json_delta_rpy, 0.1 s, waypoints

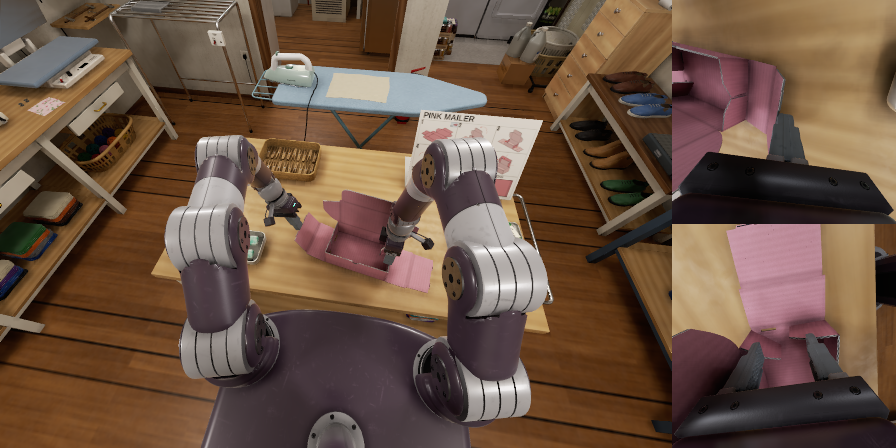R 417 -114 75, 1 -1 -100, -98 17 -1, 60. L 475 203 79, -8 -38 -92, 19 90 -39, 0. Base. Camera 9 10 845, 54 7 -84, 13 -99 0

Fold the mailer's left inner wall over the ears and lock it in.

{"right": {"position": {"x": -2.7, "y": 0.8, "z": -9.9}, "rotation": {"roll": 0.2, "pitch": 0.7, "yaw": 0.1}, "grip": 0.63}, "left": {"position": {"x": -7.3, "y": -21.1, "z": 20.0}, "rotation": {"roll": 5.9, "pitch": -0.9, "yaw": 0.0}, "grip": 0.23}, "base": {"forward": 0.8, "left": -0.4, "turn_left": 0.1}}
